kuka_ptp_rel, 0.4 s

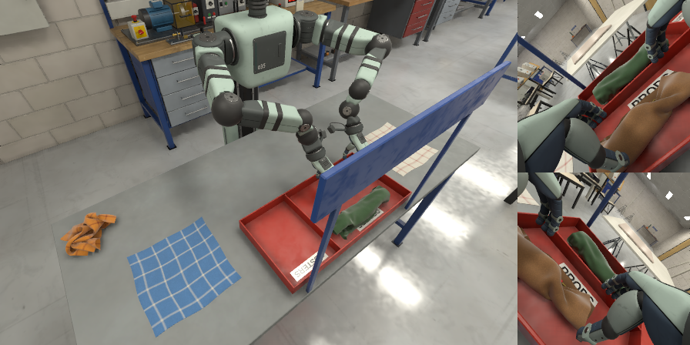R joints 83 24 77 94 50 38 -34, 538 -39 70, -1 10 -100, 99 10 0, 68, tips 13 -1 105, 18 80 105, 3 79 105, -11 80 102. L joints 84 34 76 103 55 41 -22, 521 116 70, -2 -11 -99, -99 -10 3, 63, tips 12 -2 104, 18 -77 105, 4 -77 105, -11 -76 102. Torso joints 834. Base. Camera 917 -587 770, -58 39 -72, 57 82 -1

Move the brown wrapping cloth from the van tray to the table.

R: PTP_REL {A1 -0.92, A2 -0.52, A3 -0.99, A4 -1.07, A5 -1.93, A6 0.35, A7 -1.00}
R: GRIP(67.6)
L: PTP_REL {A1 -0.90, A2 0.03, A3 -1.00, A4 -0.80, A5 -2.29, A6 0.46, A7 -1.50}
L: GRIP(62.9)
